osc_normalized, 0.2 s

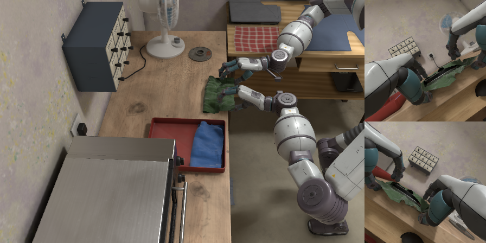R 635 -207 848, 74 16 -66, 64 15 75, 50, tips 21 23 153, 30 93 154, 6 92 155. L 637 -48 849, 73 -14 -67, -65 13 -75, 50, tips 22 -22 153, 30 -92 154, 6 -92 155. Base. Camera 700 984 1855, 9 -67 -74, -100 -9 -4

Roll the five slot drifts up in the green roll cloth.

[-0.016, 0.001, -0.008, 0.000, 0.000, 0.000, 0.29, 0.001, 0.013, 0.000, 0.000, -0.016, 0.000, 0.000, -0.020, 0.000, -0.011, 0.003, -0.011, 0.000, 0.000, 0.000, 0.29, 0.001, -0.013, 0.000, 0.000, 0.017, 0.000, 0.000, 0.020, 0.000, 0.000, 0.000, 0.000]
